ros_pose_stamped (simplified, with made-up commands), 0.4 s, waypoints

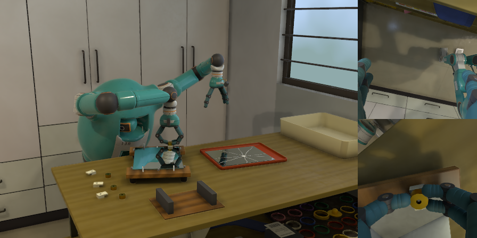R 427 21 60, 1 0 -100, 68 73 1, 15, tips 0 -17 128, 12 14 129, -12 18 130. L 270 450 170, -1 0 -100, 0 -100 0, 126, tips 0 75 145, 12 -74 147, -12 -74 147. Base. Camera 1829 -1001 640, -77 59 -26, 61 79 0
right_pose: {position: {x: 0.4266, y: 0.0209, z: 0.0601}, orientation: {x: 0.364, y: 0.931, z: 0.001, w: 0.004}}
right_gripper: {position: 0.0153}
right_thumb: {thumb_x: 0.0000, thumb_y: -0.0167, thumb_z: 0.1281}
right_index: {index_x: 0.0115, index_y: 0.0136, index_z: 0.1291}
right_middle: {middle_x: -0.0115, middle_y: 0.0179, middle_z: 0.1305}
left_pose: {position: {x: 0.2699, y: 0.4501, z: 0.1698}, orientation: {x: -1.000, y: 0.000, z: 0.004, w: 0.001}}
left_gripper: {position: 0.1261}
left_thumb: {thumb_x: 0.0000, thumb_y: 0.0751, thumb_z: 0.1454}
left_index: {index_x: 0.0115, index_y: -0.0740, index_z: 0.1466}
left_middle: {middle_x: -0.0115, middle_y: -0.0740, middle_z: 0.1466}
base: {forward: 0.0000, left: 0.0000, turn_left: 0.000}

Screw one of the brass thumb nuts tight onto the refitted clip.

right_pose: {position: {x: 0.4269, y: 0.0203, z: 0.0609}, orientation: {x: 0.725, y: 0.689, z: 0.001, w: 0.004}}
right_gripper: {position: 0.0000}
right_thumb: {thumb_x: 0.0000, thumb_y: -0.0078, thumb_z: 0.1238}
right_index: {index_x: 0.0115, index_y: 0.0063, index_z: 0.1256}
right_middle: {middle_x: -0.0115, middle_y: 0.0069, middle_z: 0.1257}
left_pose: {position: {x: 0.2696, y: 0.4497, z: 0.1708}, orientation: {x: -1.000, y: 0.000, z: 0.004, w: 0.001}}
base: {forward: -0.0001, left: 0.0000, turn_left: 0.000}
